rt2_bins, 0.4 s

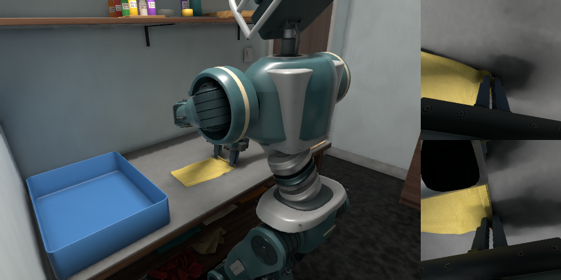R 345 -98 19, 7 16 -99, 2 -99 -15, 8. L 454 -96 17, 0 13 -99, 1 -99 -13, 6. Base. Camera -396 584 570, 73 -55 -40, -61 -79 -4

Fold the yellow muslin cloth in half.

0 128 133 145 123 128 127 240 128 133 146 129 129 126 239 128 128 128
